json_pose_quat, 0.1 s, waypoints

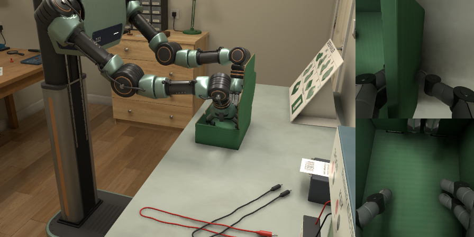R 621 -38 23, 0 53 -85, 99 10 7, 66, tips 0 -41 146, 12 42 146, -12 41 147. L 626 80 27, 1 -30 -95, 0 95 -30, 3, tips 0 8 141, 12 -12 145, -12 -12 145. Base. Camera 873 -1244 601, -31 86 -41, 94 34 0
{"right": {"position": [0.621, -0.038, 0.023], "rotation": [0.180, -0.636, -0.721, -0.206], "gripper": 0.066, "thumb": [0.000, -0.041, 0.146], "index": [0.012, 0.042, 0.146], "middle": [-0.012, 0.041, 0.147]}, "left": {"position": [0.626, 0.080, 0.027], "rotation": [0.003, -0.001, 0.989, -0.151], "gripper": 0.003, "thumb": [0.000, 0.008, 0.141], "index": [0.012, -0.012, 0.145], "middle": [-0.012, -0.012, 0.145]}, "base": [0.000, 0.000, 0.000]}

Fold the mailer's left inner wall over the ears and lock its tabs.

{"right": {"position": [0.620, -0.006, 0.023], "rotation": [0.243, -0.618, -0.694, -0.278], "gripper": 0.064, "thumb": [0.000, -0.042, 0.146], "index": [0.012, 0.041, 0.146], "middle": [-0.012, 0.042, 0.147]}, "left": {"position": [0.628, 0.079, 0.022], "rotation": [-0.001, -0.002, 0.988, -0.153], "gripper": 0.001, "thumb": [0.000, -0.008, 0.133], "index": [0.012, 0.001, 0.139], "middle": [-0.012, 0.003, 0.138]}, "base": [0.000, -0.001, 0.000]}
